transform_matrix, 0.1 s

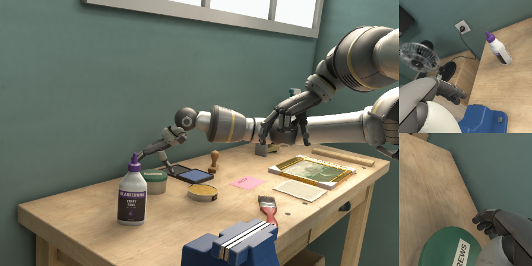R 741 -431 56, -2 2 -100, 99 -10 -2, 81, tips 13 -24 96, 17 104 94, 4 103 97, -11 104 94, -24 100 76. L 473 -30 284, 0 0 -100, -100 0 0, 81, tips 13 11 103, 20 -89 104, 5 -89 105, -8 -34 56, -18 -33 50. Camera 775 787 480, -14 -96 -23, -99 12 9
right matrix: 0.103 0.994 -0.023 0.741 0.995 -0.103 0.017 -0.431 0.015 -0.025 -1.000 0.056; gripper: 0.081; thumb: 0.013 -0.024 0.096; index: 0.017 0.104 0.094; middle: 0.004 0.103 0.097; ring: -0.011 0.104 0.094; little: -0.024 0.100 0.076
left matrix: 0.001 -1.000 0.000 0.473 -1.000 -0.001 -0.001 -0.030 0.001 0.000 -1.000 0.284; gripper: 0.081; thumb: 0.013 0.011 0.103; index: 0.020 -0.089 0.104; middle: 0.005 -0.089 0.105; ring: -0.008 -0.034 0.056; little: -0.018 -0.033 0.050

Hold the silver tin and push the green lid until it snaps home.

right matrix: 0.115 0.993 -0.001 0.739 0.992 -0.115 0.051 -0.432 0.051 -0.006 -0.999 0.056; thumb: 0.013 -0.025 0.095; index: 0.018 0.103 0.095
left thumb: 0.013 0.010 0.103; middle: 0.006 -0.090 0.105; ring: -0.009 -0.033 0.055; little: -0.017 -0.033 0.050
